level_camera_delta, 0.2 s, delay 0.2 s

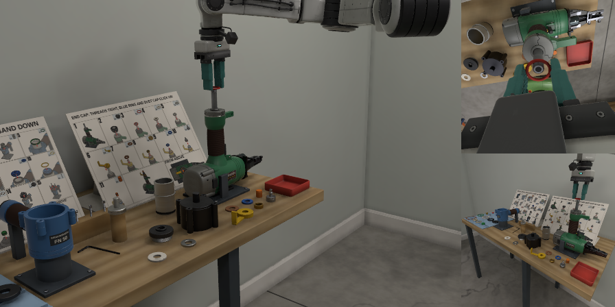R -54 232 1493, 0 100 0, 66 0 75, 35. Camera 555, -1 28 96, 100 3 0

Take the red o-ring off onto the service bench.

R500492500500500500465
